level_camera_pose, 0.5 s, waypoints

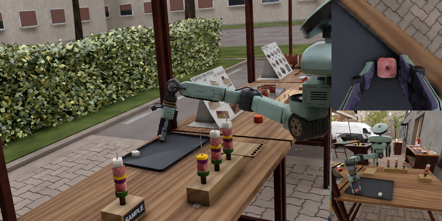R -67 583 1836, -29 96 -3, -12 0 99, 43. Base. Camera 1437, -2 24 97, 100 9 0
R483646709471596497488500599043 B500500500

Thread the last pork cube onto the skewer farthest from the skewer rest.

R483646709471596497488500599000
